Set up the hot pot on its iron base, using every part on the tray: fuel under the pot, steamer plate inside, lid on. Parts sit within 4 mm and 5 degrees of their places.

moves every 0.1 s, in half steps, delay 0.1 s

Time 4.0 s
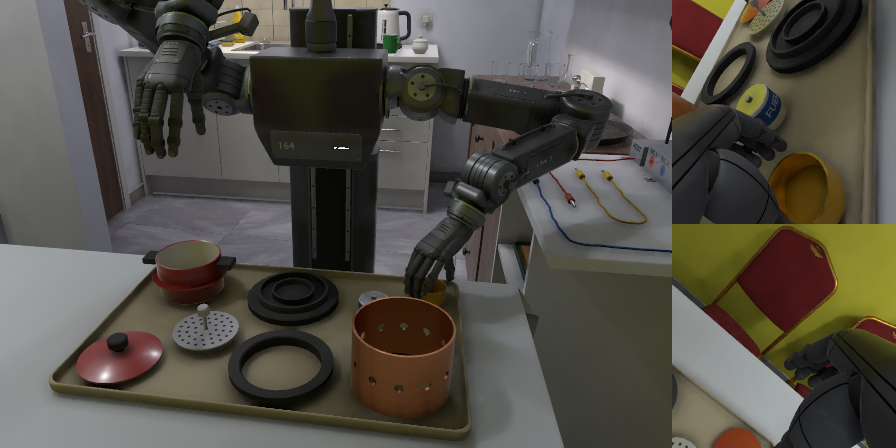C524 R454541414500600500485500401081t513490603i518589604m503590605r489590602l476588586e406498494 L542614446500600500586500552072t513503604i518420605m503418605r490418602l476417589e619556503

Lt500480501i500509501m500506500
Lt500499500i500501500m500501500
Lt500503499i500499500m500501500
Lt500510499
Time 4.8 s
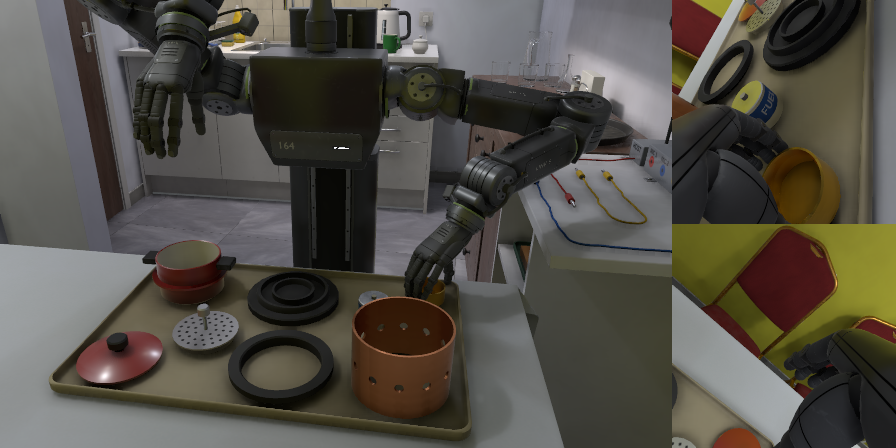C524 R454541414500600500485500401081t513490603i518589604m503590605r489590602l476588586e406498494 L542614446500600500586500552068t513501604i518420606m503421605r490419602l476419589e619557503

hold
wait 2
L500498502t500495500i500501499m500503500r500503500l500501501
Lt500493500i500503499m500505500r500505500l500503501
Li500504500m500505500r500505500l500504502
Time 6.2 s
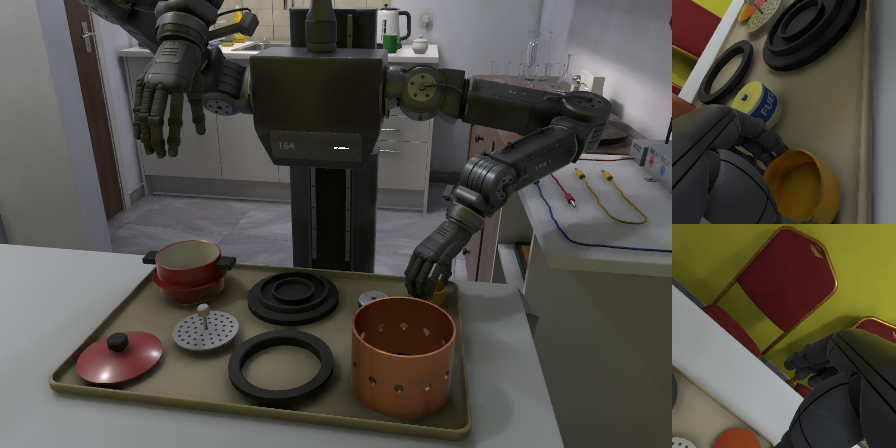C524 R454541414500600500485500401081t513490603i518589604m503590605r489590602l476588586e406498494 L542614446500600500586500552052t513491604i518426605m503427605r490431602l477430592e619557503

L498484502r500502500l500501500
L496470501i499511500
L484448502
L465434501
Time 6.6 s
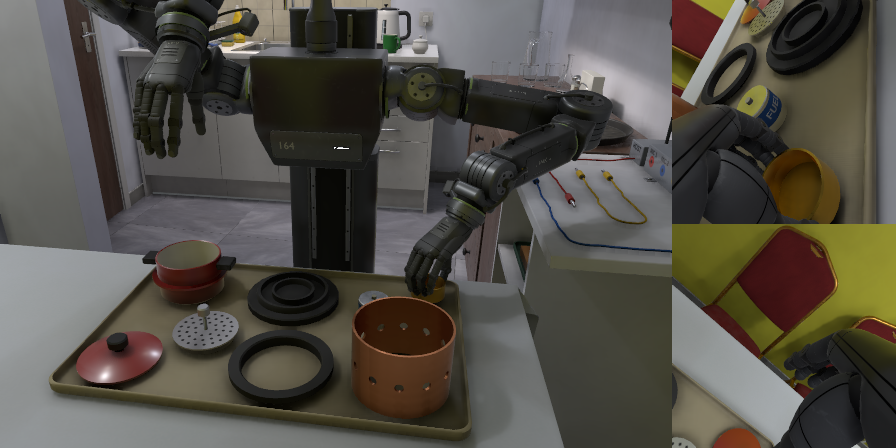C524 R455541414500600500485500401081t513490603i518589604m503590605r489590602l476588586e406498494 L541610446500600500586500552052t513491604i518426605m503427605r490433602l477431592e619556503

L435428500
L409434499
L387448497e430592397
L377462498e414576386
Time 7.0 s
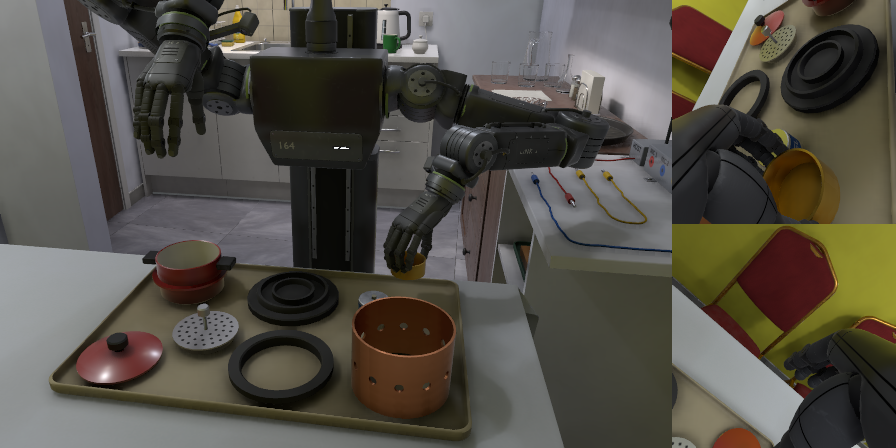C524 R455541414500600500485500401081t513490603i518589604m503590605r489590602l476588586e406498494 L530600445500600500586500552052t513491604i517427605m503427605r490433602l477431592e615563496

L371478499e408542383
L369488499e405516389
L369498499e402494395
L373508499e403484407
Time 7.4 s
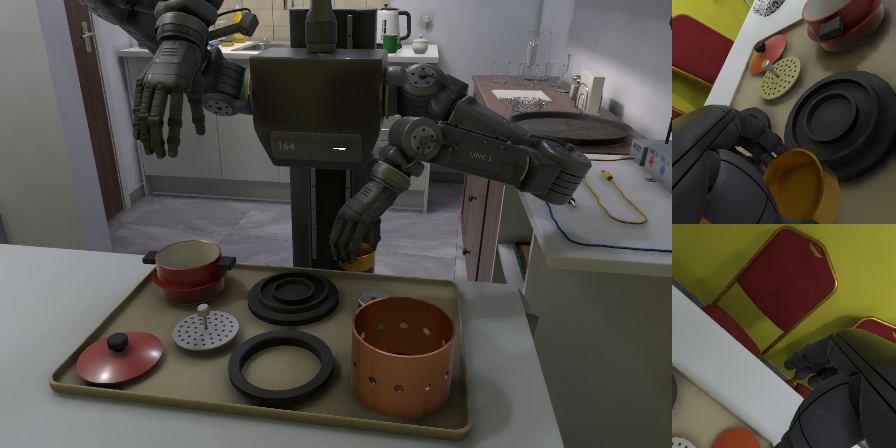C524 R454541414500600500485500401081t513490603i518589604m503590605r489590602l476588586e406498494 L505596444501600501586499552052t513491604i517427605m503427605r490433602l477431592e595573471

L383518499e410478422
L397528499e420480440
L427536499e443492463
L453536501e464508483
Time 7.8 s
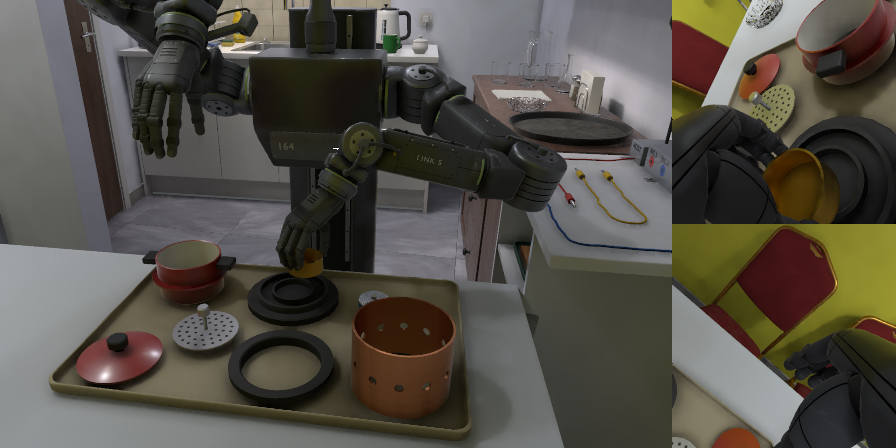C524 R454541414500600500485500401081t513490603i518589604m503590605r489590602l476588586e406498494 L488600444501600500586499552052t513491604i517427605m503427605r490433602l477431592e583570461

L480526501e484512496
Le496508499
hold
hold
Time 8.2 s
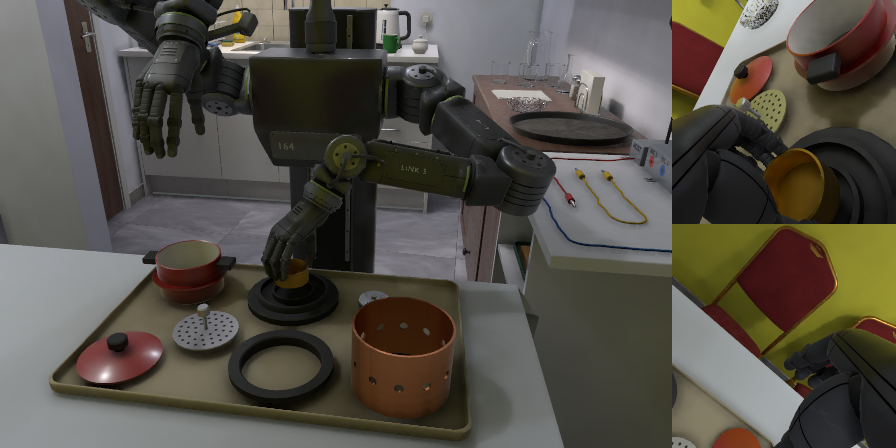C524 R454541414500600500485500401081t513490603i518589604m503590605r489590602l476588586e406498494 L484604444500600500586500552052t513491604i517427605m503427605r490433602l477431592e578571459

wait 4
L502500502
hold
hold
hold
L502506500502500502500
L502514500503500505500
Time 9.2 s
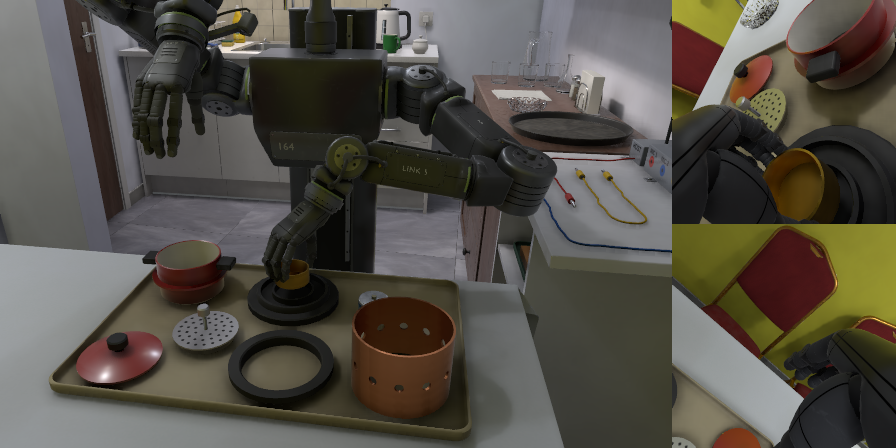C524 R454541414500600500485500401081t513490603i518589604m503590605r489590602l476588586e406498494 L484604444500600500586500552052t513491604i517427605m503427605r490433602l477431592e579571459

L502522500
L502526502
L500522502
L499518504
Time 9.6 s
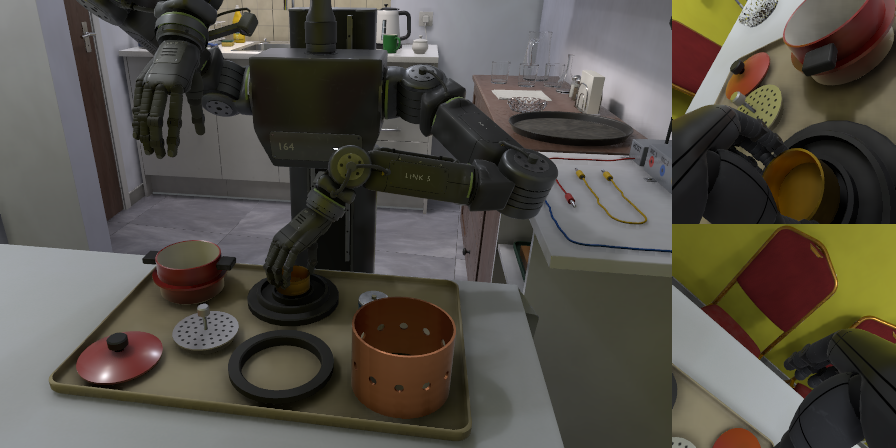C524 R454541414500600500485500401081t513490603i518589604m503590605r489590602l476588586e406498494 L484608444498600502586501552052t513491604i517427605m503427605r490433602l477431592e580573460

hold
hold
hold
hold
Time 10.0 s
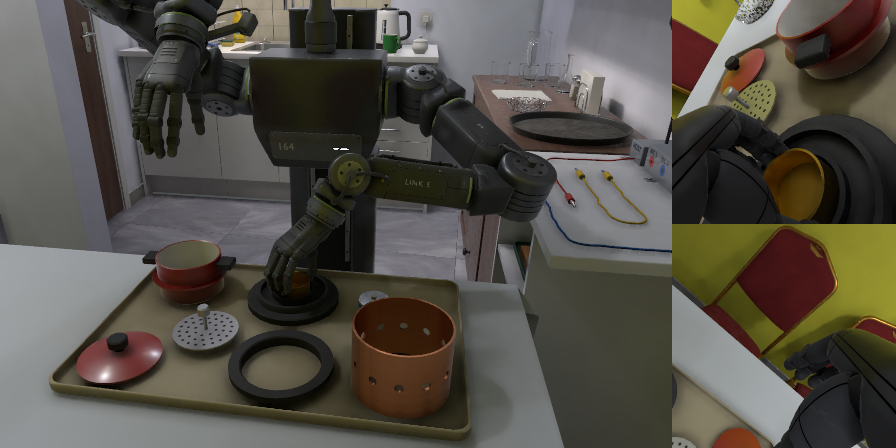C524 R454541414500600500485500401081t513490603i518589604m503590605r489590602l476588586e406498494 L484610444498600502586501552052t513492604i517426605m503427605r490433602l477431592e580574461

L500500502t500492500i500505500m500503500
Lt499500500i500501500m500501500
L500502502t500501500i500499500m500499500r500499500l500499500
Lt500501500i500498500m500498500r500498500l500498500
Lt500501500i500497500m500497500r500497500l500497500
Lt500502500i500497500m500497500r500496500l501499500
Lt500508500i500495500m500495500r500489500l500491498
Lt500507500i500497500m500497500
L500496502i500499500
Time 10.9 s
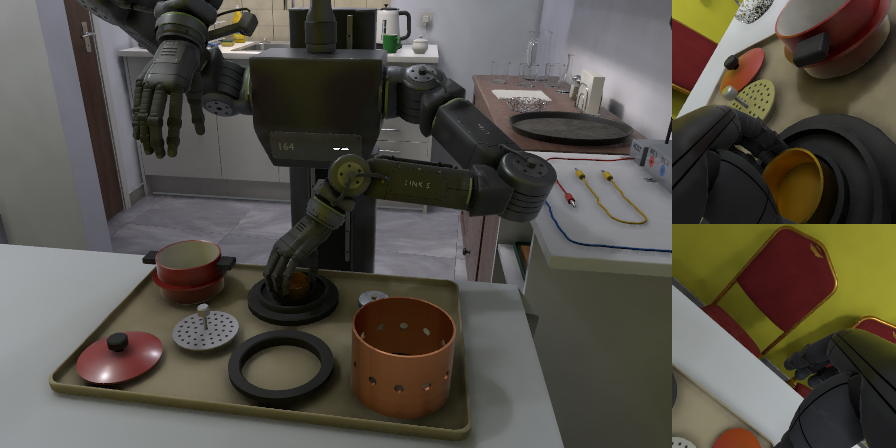C524 R454541414500600500485500401081t513490603i518589604m503590605r489590602l476588586e406498494 L484611444498600502586501552061t513495604i518422605m503423605r490428602l477427592e580574461

L502480502m501500500l500498499
L504462501
L515452496500504500500
L530452488500508498500l500499500
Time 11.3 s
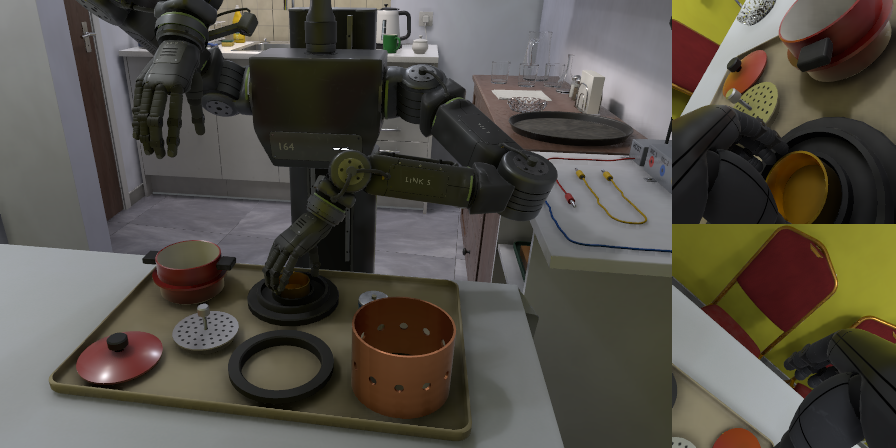C524 R454541414500600500485500401081t513490603i518589604m503590605r489590602l476588586e406498494 L485607444498600502586501551067t513501604i518421605m503421605r490421602l477420590e580572460

L558458476498518498500
L582464468498524498500
L599470462498530500500
L605478459498532500500
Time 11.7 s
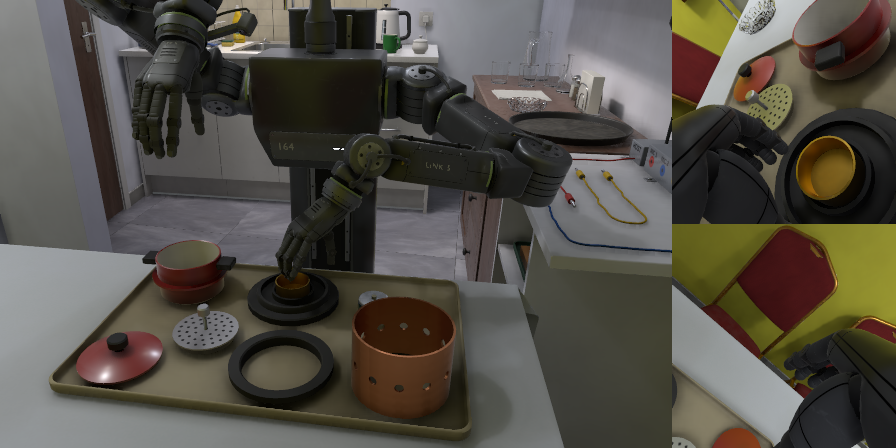C524 R454541414500600500485500401081t513490603i518589604m503590605r489590602l476588586e406498494 L495600439499600501591500542067t513501604i518421605m504421605r490421602l477420590e591566465

L603488459498530500500
L595498461498528498500
L573510470498522498500
L549518481498516498500
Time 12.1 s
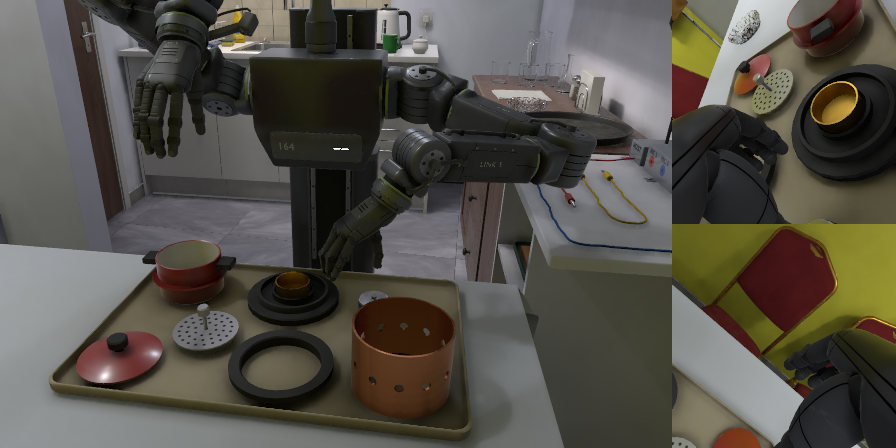C524 R454541414500600500485500401081t513490603i518589604m503590605r489590602l476588586e406498494 L513598432500600500597500525067t513501604i518421605m504421605r490421602l477420590e600563473

L526516492
hold
hold
L500498502500500500500
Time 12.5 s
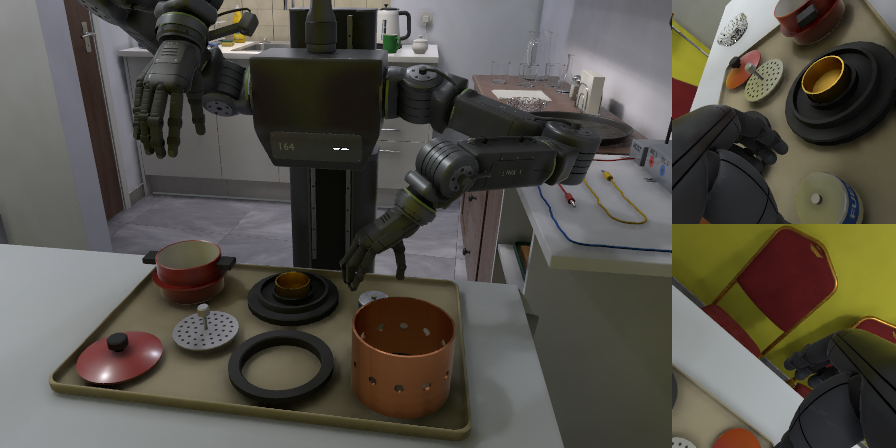C524 R454541414500600500485500401081t513490603i518589604m503590605r489590602l476588586e406498494 L518600430500600500598500520067t513501604i518421605m504421605r490421602l477420590e601563474

hold
hold
L498516502t500497500i500503500m500503500r500503500l500502501
L498532502500502500500t500496500i500502500m500501500l500503501e498506500
L498546502t500491500i500504500m500503500r500503500
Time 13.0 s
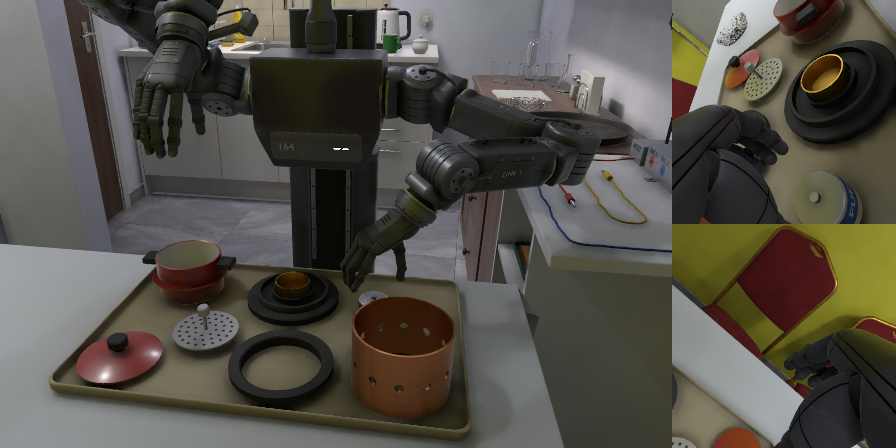C524 R454541414500600500485500401081t513490603i518589604m503590605r489590602l476588586e406498494 L517602430500600500598500520065t513499604i518422605m504422605r490422602l477421590e602563474

L498546502t500498500i500501500m500501500
L497540504i500501500m500502500
L499530504
Lt500502500
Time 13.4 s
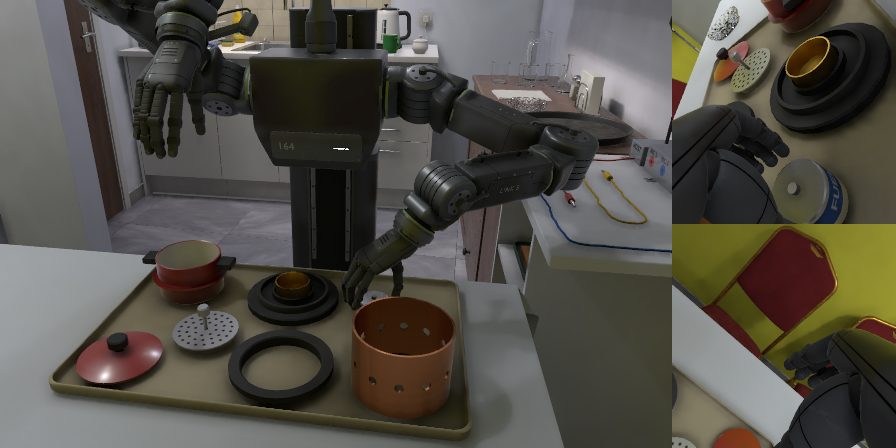C524 R454541414500600500485500401081t513490603i518589604m503590605r489590602l476588586e406498494 L517610430500600500598500519059t513496604i518424605m504424605r490424602l477423591e601566475

L500506502
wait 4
L498498502
hold
hold
hold
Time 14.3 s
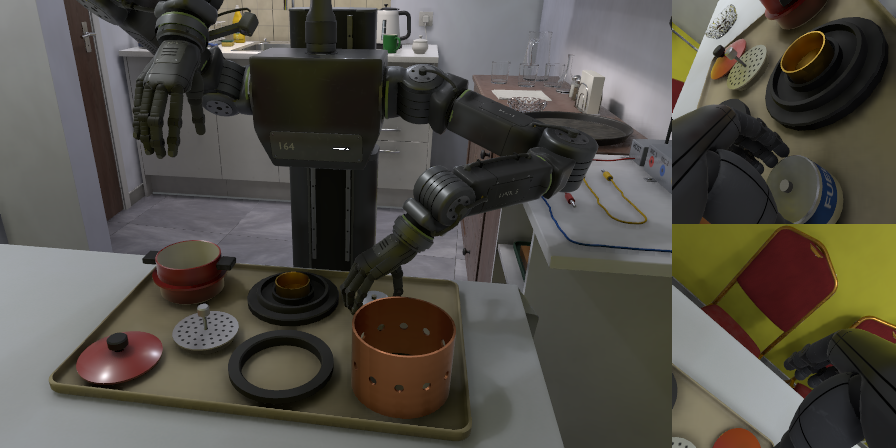C524 R454541414500600500485500401081t513490603i518589604m503590605r489590602l476588586e406498494 L517611430500600500598500519060t512497604i518424605m504425605r490424602l477423591e601566475

Lt500495500i500505500m500505500r500505500l500508501
hold
Lt500495500i500505500m500505500r500505500l500507501
Lt500495500i500505500m500505500r500505500l500505500
Lt500496500i500505500m500505500r500505500l500505500
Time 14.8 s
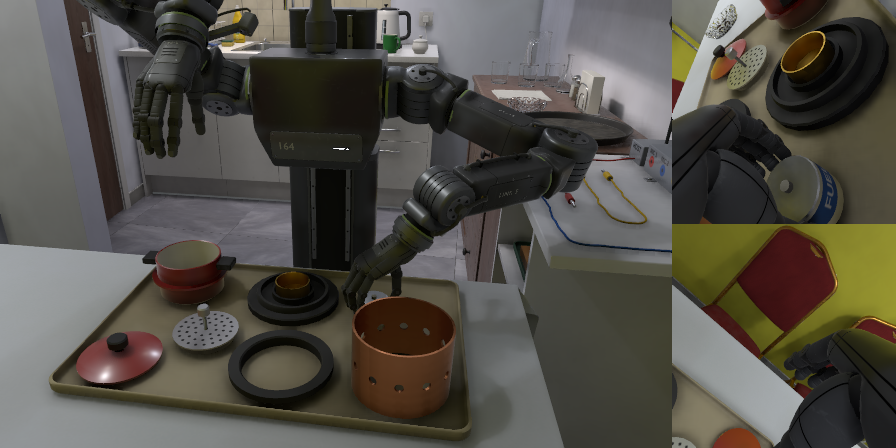C524 R454541414500600500485500401081t513490603i518589604m503590605r489590602l476588586e406498494 L517611430500600500598500519049t513492604i517430605m504430605r490430602l477432592e601566475

Lt500496500i500505500m500505500r500505500
Lt500501500i500501500m500505500r500505500l500505500
Lt500496500i500501500m499500500r500505500l500501500
Lt501488499i500505500m500501500
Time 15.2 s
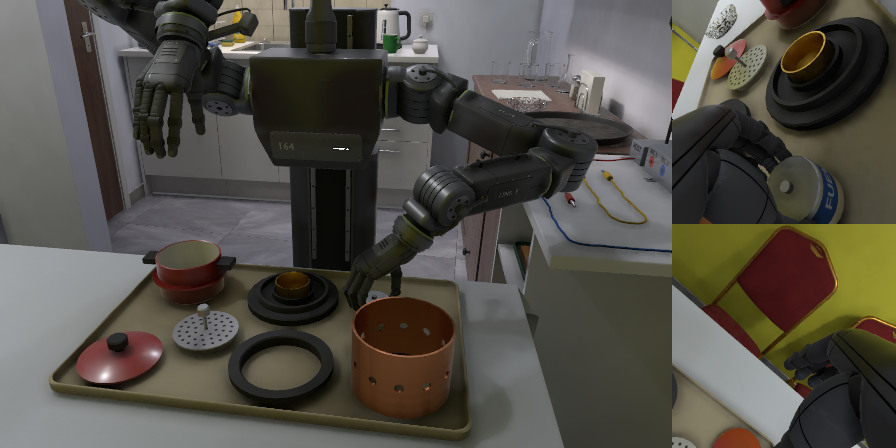C524 R454541414500600500485500401081t513490603i518589604m503590605r489590602l476588586e406498494 L517611430500600500598500519046t513492605i518433605m504434605r490435602l477437592e601566475

Lt501481497i500508499m500502499
L500492502t501481497i500510499m500505499
L498480502t501481497i500512498m500507498r500502500l500502500
L491462505t501483497m500508498
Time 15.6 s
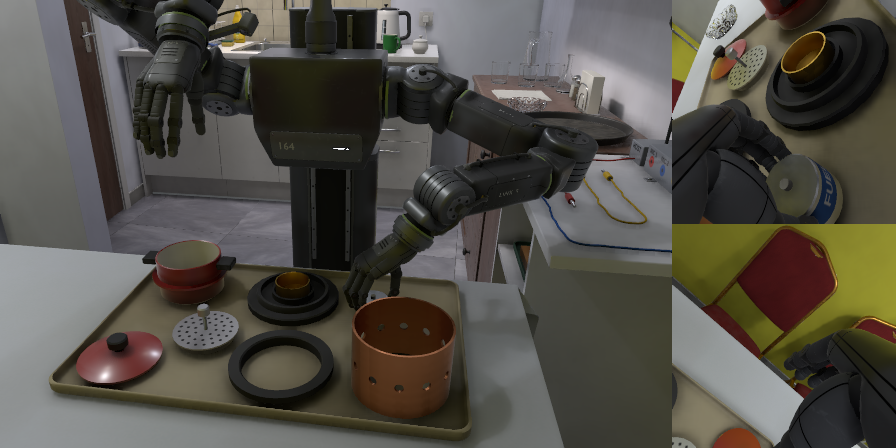C524 R454541414500600500485500401081t513490603i518589604m503590605r489590602l476588586e406498494 L517610430500600500598500519043t513488604i518432606m503433605r490438602l477436592e601566475

L476446511i499513498
L452438521t501482497
L427438532
L407446539
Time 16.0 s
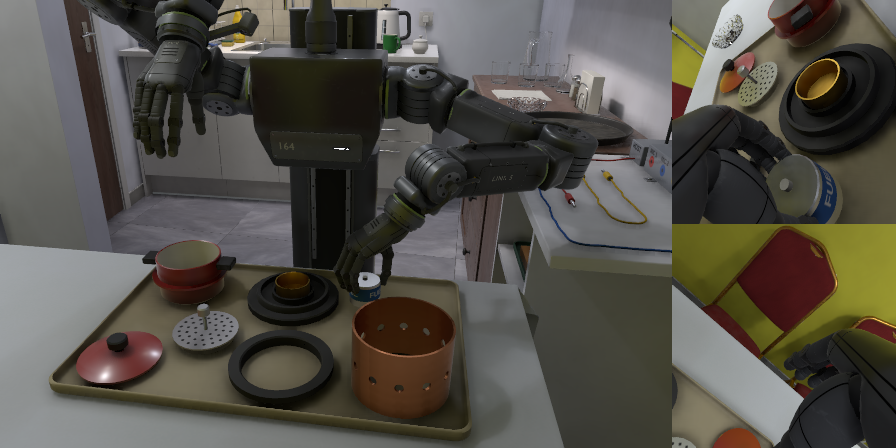C524 R454541414500600500485500401081t513490603i518589604m503590605r489590602l476588586e406498494 L512602432500600500598500519042t513488604i517433605m503434605r490439602l477438592e600564473

L394458545e432492441
L392472545
L399486544
L416500536
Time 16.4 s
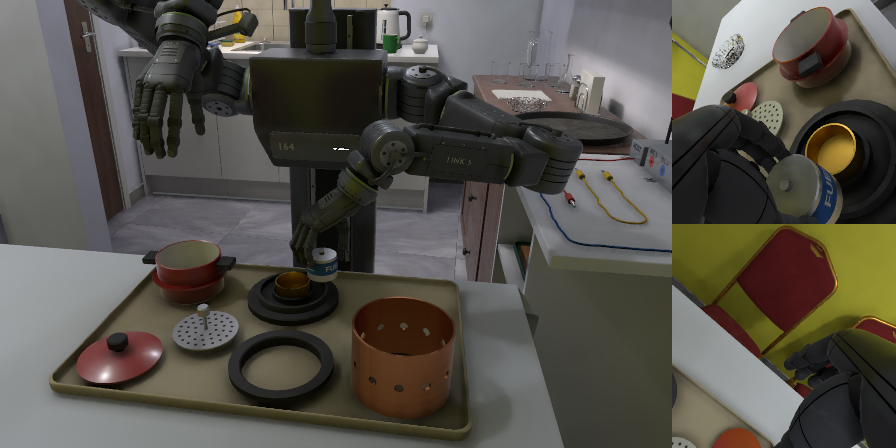C524 R454541414500600500485500401081t513490603i518589604m503590605r489590602l476588586e406498494 L492595440500600500598500519042t513488604i517433605m503434605r490439602l477438592e586563461

L439512527
L463514517
L482510510
hold
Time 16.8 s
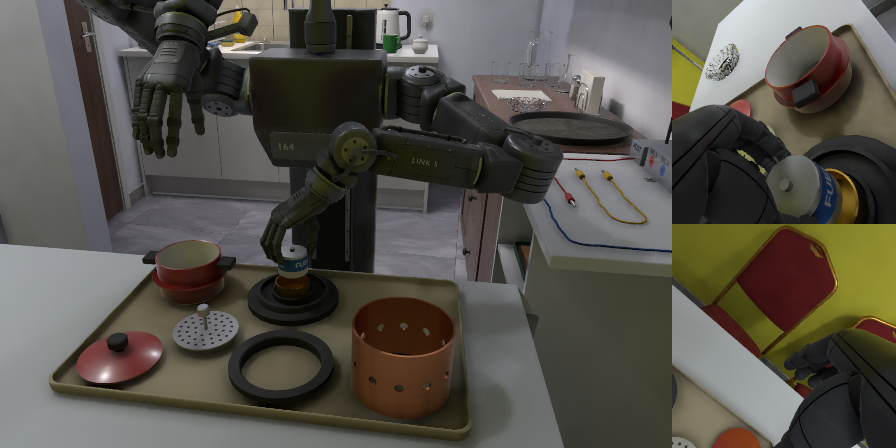C524 R454541414500600500485500401081t513490603i518589604m503590605r489590602l476588586e406498494 L484597443500600500598500519042t513488604i517433605m503434605r490439602l477438592e579565458

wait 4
L502498502
L502500502
hold
Lt500482497m501507499
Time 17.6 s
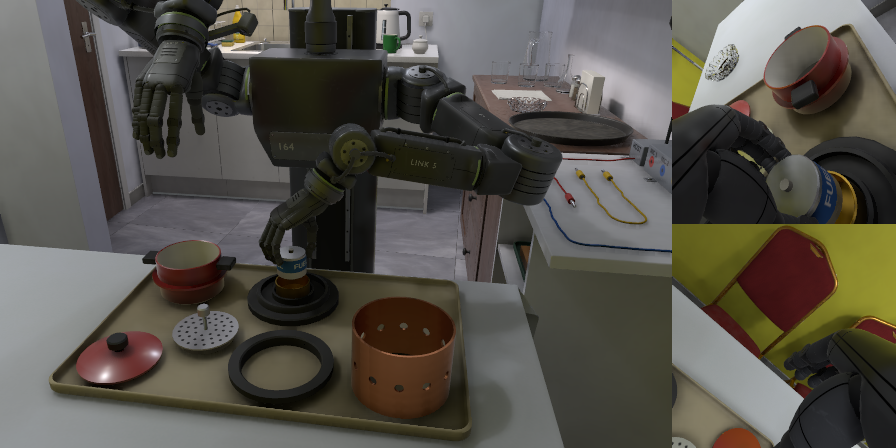C524 R454541414500600500485500401081t513490603i518589604m503590605r489590602l476588586e406498494 L484597444500600500598500519042t513488604i517433605m503434605r490439602l477438592e579566458

hold
hold
L502510502
L502524502
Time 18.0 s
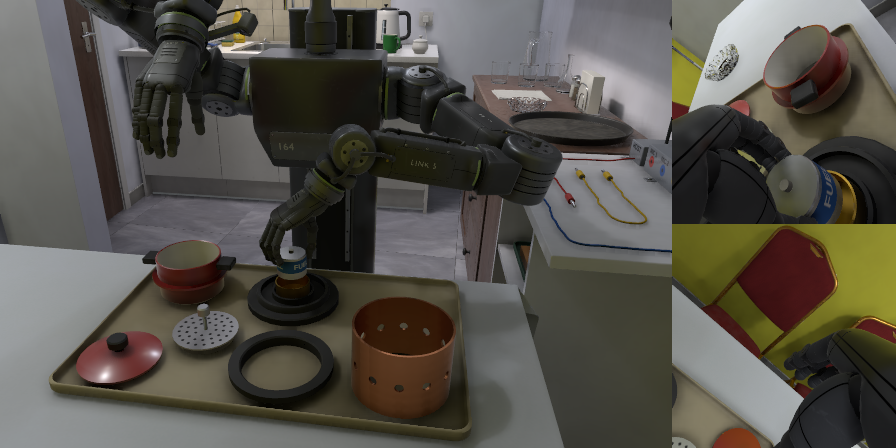C524 R454541414500600500485500401081t513490603i518589604m503590605r489590602l476588586e406498494 L484598443500600500598500519042t512488604i517433605m504433605r490439602l477438592e579566458

L502536502
L502538502
L500534502
L500524502
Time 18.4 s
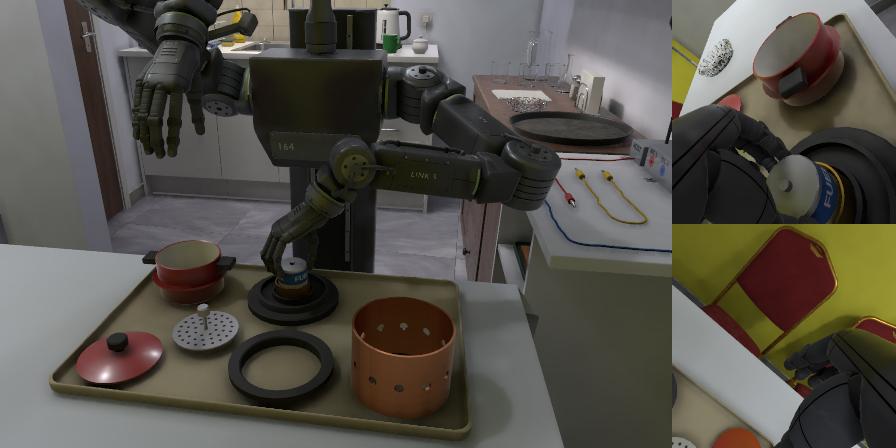C524 R454541414500600500485500401081t513490603i518589604m503590605r489590602l476588586e406498494 L484604444500600500598500519042t512488604i517433605m504433605r490439602l477438592e580569459

L500514502
hold
hold
hold
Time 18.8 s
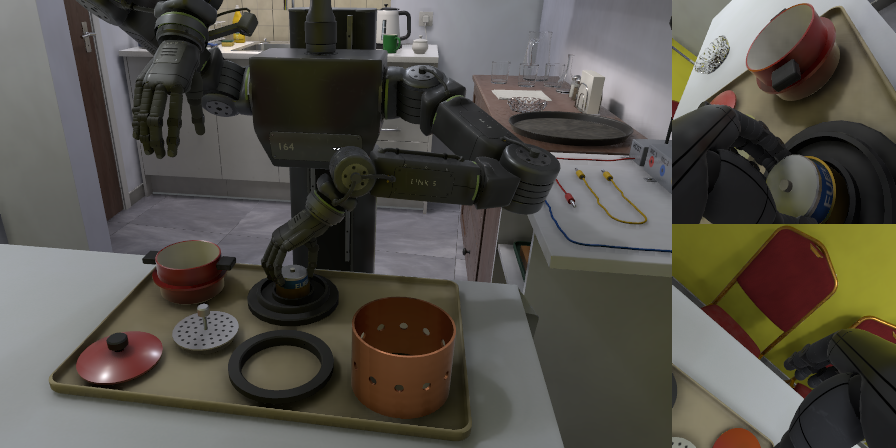C524 R454541414500600500485500401081t513490603i518589604m503590605r489590602l476588586e406498494 L484607444500600500598500519044t512489605i518432605m503433606r490439602l477438592e580570460

Lt501486498i500509499m500505499
L500500502t500495500i500503500m500502500
Lt500501500i500499500m500499500r500499500l500499500
Lt500501500i500499500r500498500l500498500
Lt500501500i500498500m500498500r500497500l500497500
Lt500502500i500498500m500497500r500497500l500497500
Lt500506500i500494500m500494500r500493500l500493500
Lt500506500m500494500r500488500l500488499
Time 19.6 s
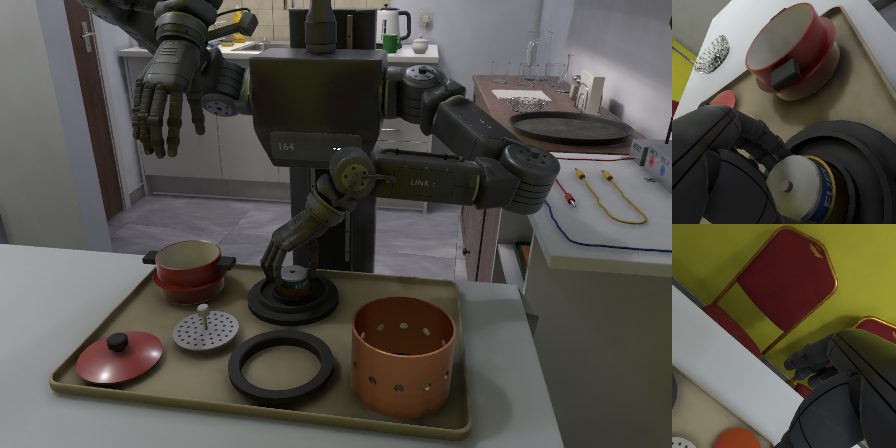C524 R454541414500600500485500401081t513490603i518589604m503590605r489590602l476588586e406498494 L484607444500600500598500519048t512491605i518430605m503430605r490436602l477435592e580570460

Rt500502501i500498501m500498500r500498500l500499501 L500496502t501504500
Rt500507501i500493501m500492500r500492500l500495503 L500478502i500499500
Rt500511501i500488501m500488500r500488500l500491504 L502456500
R508502501500498500500t500512500i500488500m500488500r500488500l501491504 L511440492498502500500
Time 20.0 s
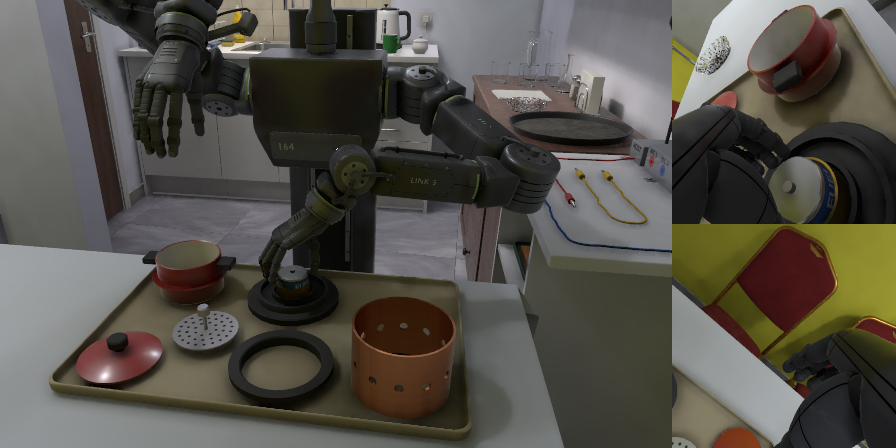C524 R454541414500600500485500401078t513494604i518584606m503585605r490585602l476585587e406498494 L484605443500600500598500519058t513496605i518425605m503425605r490425602l477424591e580570459

R516508498500494500500t500512500i500489500m500488500r500488500l501492503 L528434478496506499500
R533518493498488502500t500512500i500489500m500488500r500488500l500491502 L551438453494512501500
R548526487497482504500t500513500i500488500m500488500r500488500l500488501 L573446432492516501500
R557532484497480504500t500513500i500489500m500488500r500488500l500486500 L587456418490518501500
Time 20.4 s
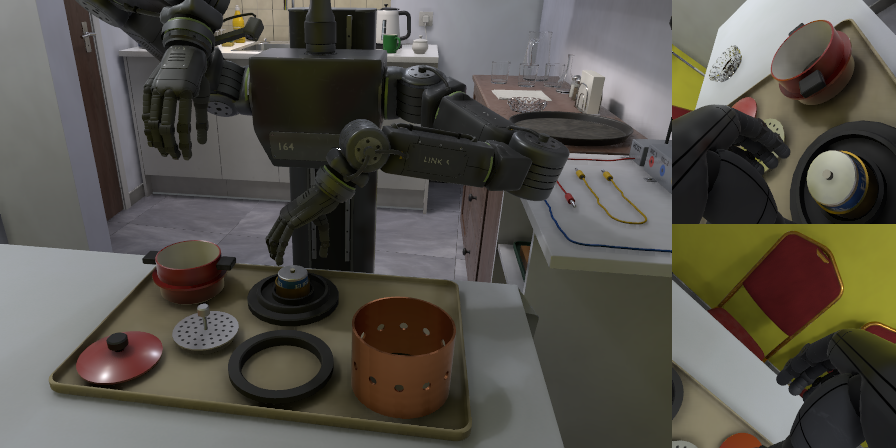C524 R458543413499600500489500401048t513509605i518569606m503570605r490570602l477573592e408499493 L490594438500600497599501514058t513496605i518425605m503425605r490425602l477423591e582564459

R561534483497478504500t500504500i500499500m500499500r500495500l500494500 L594464413488520500500
R561536485498478502500t501517497i500492499m500496499r500495500l500495500 L596472411488520500500
R561538485498478502500t500501500i500496500m500496500 L596476413488522500500e522486513
R561540485498478502500t500502500i500497500m500498500l500497500 L596480413488522500500e519482511
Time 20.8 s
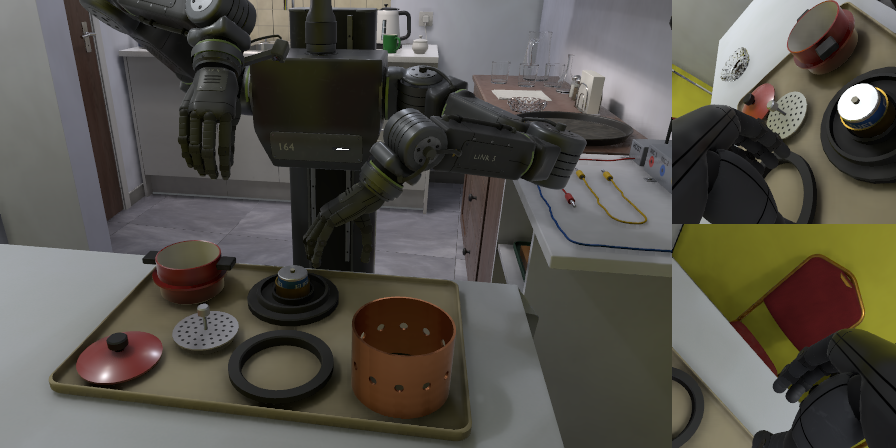C524 R470550410497600498504499400024t513524603i518559605m503561605r490560602l477562592e414502486 L508588420498600490600502501058t513496605i518425605m503425605r490425602l477423591e591561464

R561542485497478504500t501515495i500490497m500493498 L596484411486522500500e512472504
R563546485495478503500t500501500i500498500m500499500 L596488411486522498500e504464499
R561550485495478503500t500496501i500501501 L596490409486522498500e495456491
R559554484498478502500 L592496413486520498500e488454486
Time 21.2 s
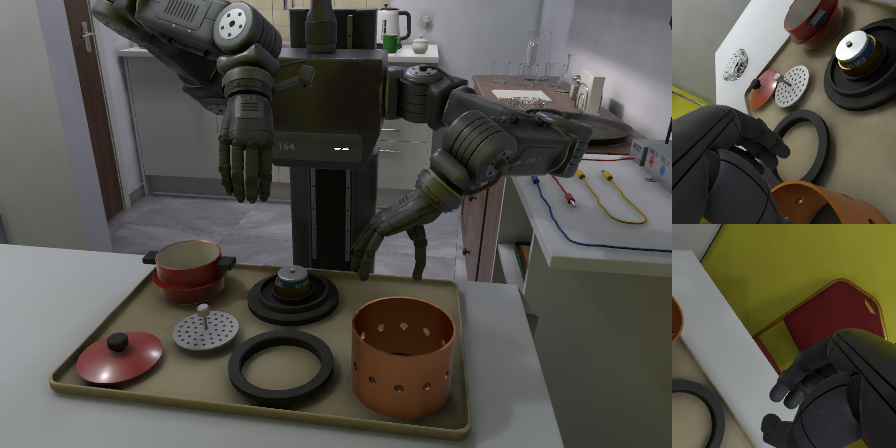C524 R479557407495600497515497401015t513529602i518554604m503558604r490559602l477561592e419505481 L523585406496599484599502489058t513496605i518425605m503425605r490425602l477423591e593557465

R555560486498480502500i500503500 L587502418486518500500e482458483
R544558488498484500500t500498500 L568508435488514498500e479466481
R529554494498488502500 L547512456492510499500e480476483
R514536498498494500500 L523510479494506497500
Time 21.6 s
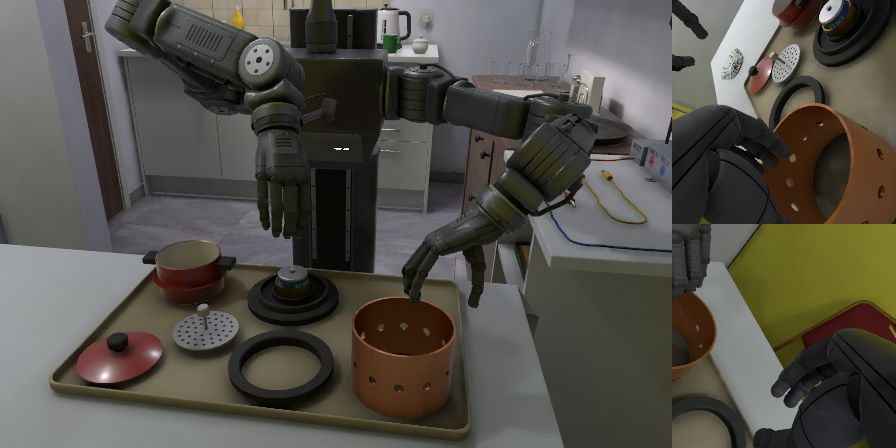C524 R489569404494600495528497404026t513520604i518558605m503559605r490559602l477561592e427511475 L538587391494597478597501477058t513496605i518425605m503425605r490425602l477423591e590549462

L509504493
hold
hold
L498498502500500500500
hold
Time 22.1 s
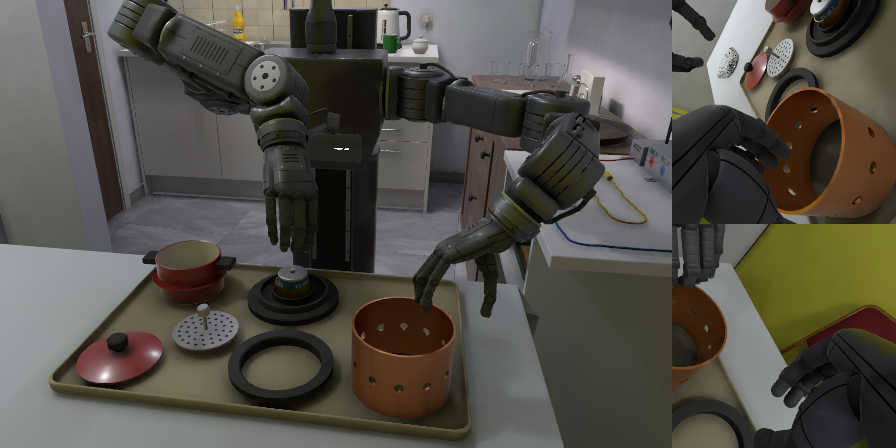C524 R490571403494600494528496404026t513520604i518559605m503559605r490559602l477561592e427512474 L540587390494597476597500476058t513496605i518425605m503425605r490425602l477423591e589548462

hold
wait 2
R497498504 L497498504
R495498505
L497498504
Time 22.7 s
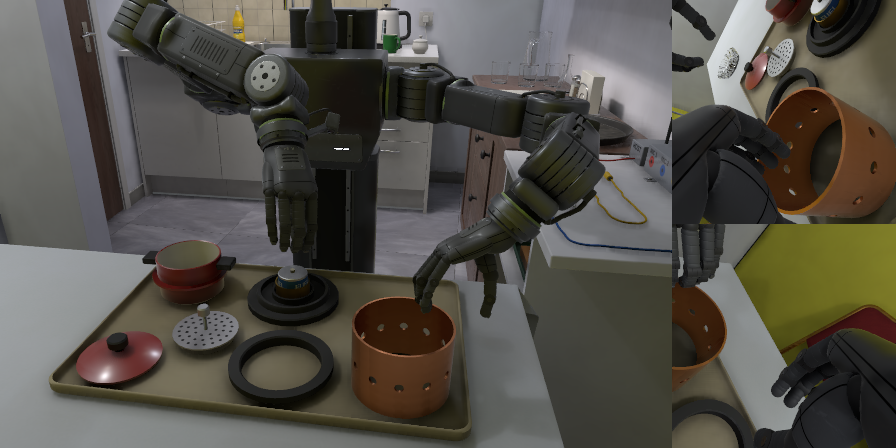C524 R490571403495600494528496404026t513520604i518559605m503559605r490559602l477561592e427512474 L540587390494597477597500476058t513496605i518425605m503425605r490425602l477423591e589548461

hold
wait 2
R499498504
R505502507503500494500
R514510512510502487500e505508495
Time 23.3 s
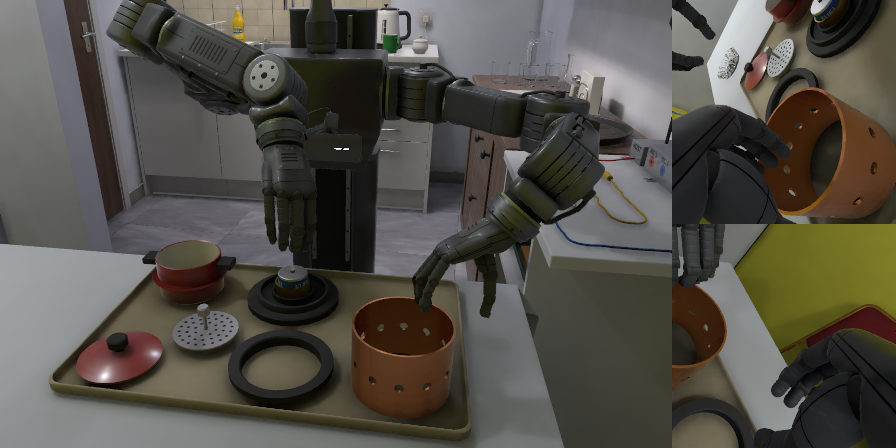C524 R490571404495600495528496404026t513520604i518559605m503559605r490559602l477561592e426512475 L540587390494597477597500476058t513496605i518425605m503425605r490425602l477423591e589548461

R527522522518506476500e505512493
R542530531528512464500e505518491
R557534539538516451500e502528486
R568534545545522440500e501536482
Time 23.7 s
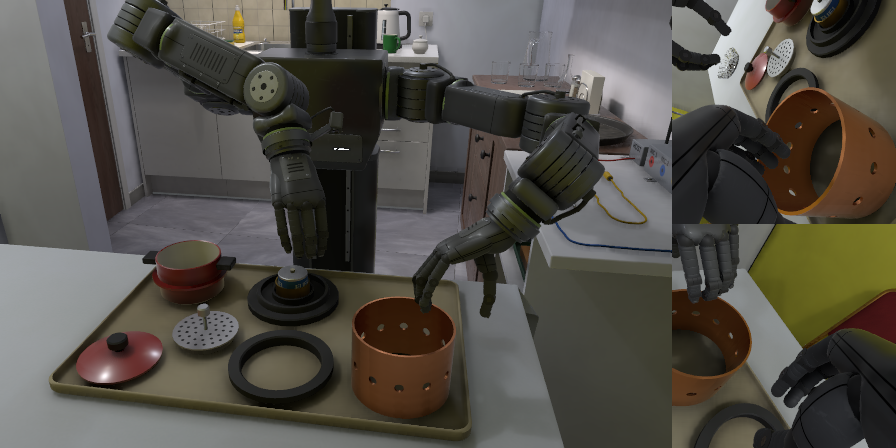C524 R498576409514599509523506403026t513520604i518559605m503559605r490559602l477561592e427514473 L540587390494597477597500476058t513496605i518425605m503425605r490425602l477423591e589548461

R580530548555528429500e499544480
R588520549564538423500e499548480 L497498504
R591508542573546414500e499554480
R591496530580556409500e499560480
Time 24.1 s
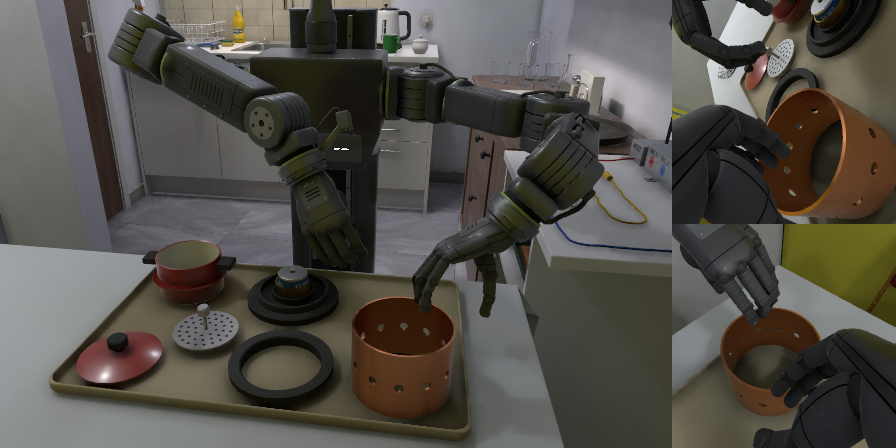C524 R514579417559574534511534407026t513520604i518559605m503559605r490559602l477561592e427521470 L539587390494597477597500476058t513496605i518425605m503425605r490425602l477423591e589548461

R581488510589566406500e499568480
R567484488597576405500e501570480
R548488465607586407500e501574482
R525502441614594410500e500576486
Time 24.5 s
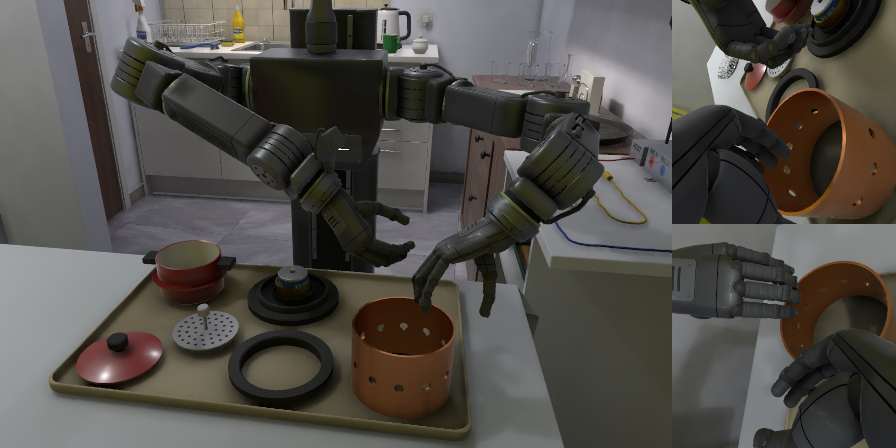C524 R528575416597510522507576435026t513520604i518559605m503559605r490559602l477561592e427532467 L539587390494597477597500476058t513496605i518425605m503425605r490425602l477423591e589548461

R499526425622600415500e500584488
R476556420625604422500
R464576428621604433500
R473574451608600451500e525536494
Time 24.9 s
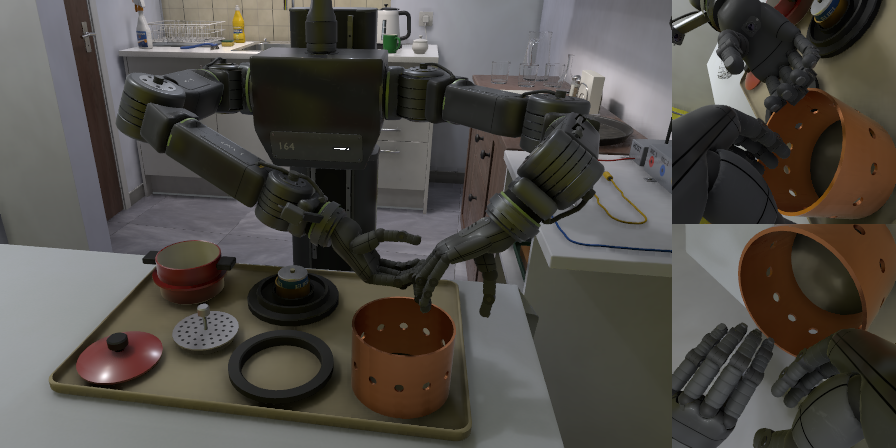C524 R526581400584472453528596492026t513520604i518559605m503559605r490559602l477561592e427545465 L539587390494597477597500476058t513496605i518425605m503425605r490425602l477423591e589548462

R495544481589592475500e541500494
R505508505575584497500e555466494
R500492516576580503500e553458498
R474482510584586490500e544452501
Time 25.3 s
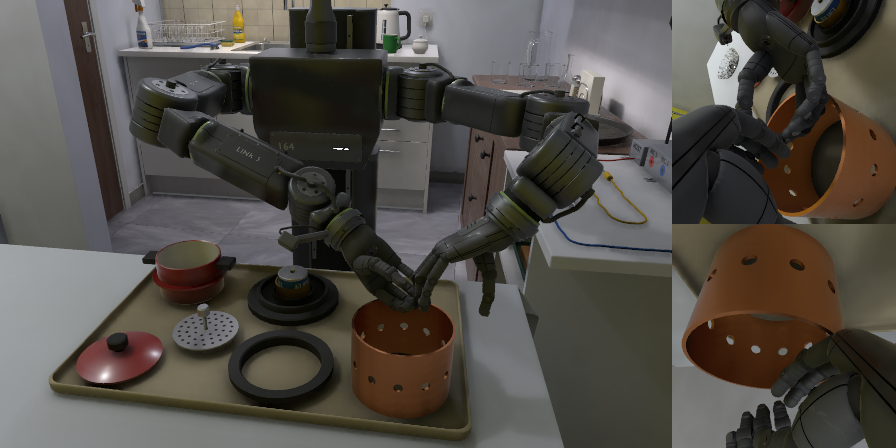C524 R524586396549495413540590518026t513520604i518559605m503559605r490559602l477561592e432544465 L539587390494597476597500476058t513496605i518425605m503425605r490425602l477423591e589548462

R453486505596596468500e530462502
R445494502601606446500e518476503
R449500501601610432500e508494501
R458502500598608428500e504504499
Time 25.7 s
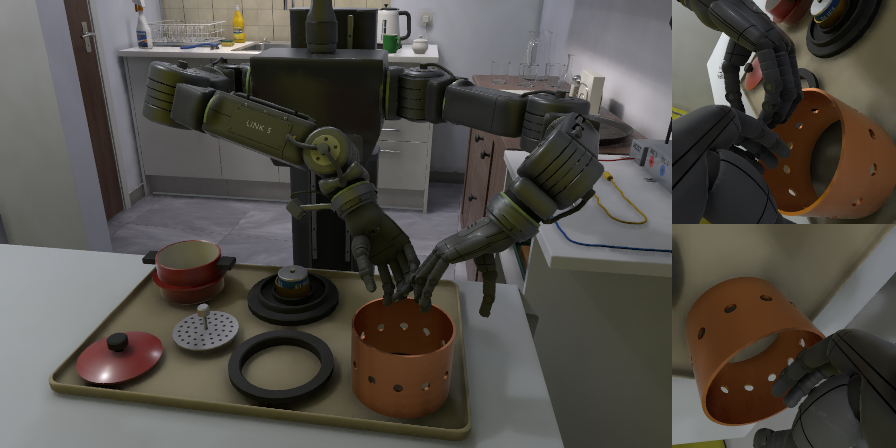C524 R515587396500545411572562531026t513520604i518559605m503559605r490559602l477561592e438537465 L539587390494597477597500476058t513496605i518425605m503425605r490425602l477423591e589548461

R467500501589600430500e500510498
R478496501578588437500e498518498
R486492500565574445500e498516498
R490490501551558455500e496516497
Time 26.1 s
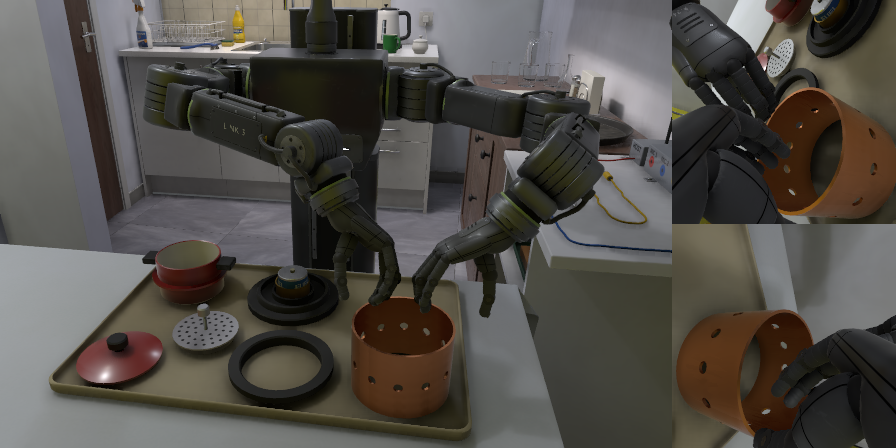C524 R510588397485587453599516499026t513520604i518559605m503559605r490559602l477561592e438538465 L539587390494597477597500476058t513496605i518425605m503425605r490425602l477423591e589548461

R494490501537542467500e498506500
R496492501523524481500e502506500
R498496502511512492500
hold
